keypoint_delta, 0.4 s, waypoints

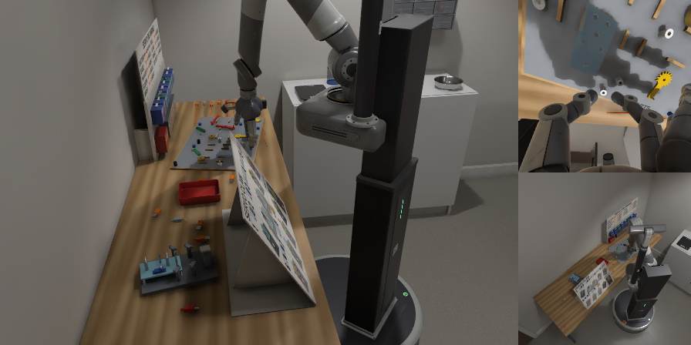R -59 698 1481, -1 100 6, -22 -6 97, 23, tips 0 -24 176, 30 125 157, 0 22 178, -30 125 157. Base. Camera 1611, -2 50 87, 100 4 0

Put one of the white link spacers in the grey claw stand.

R500520500499500504501500496t500500500i500500500m500500500r500500500
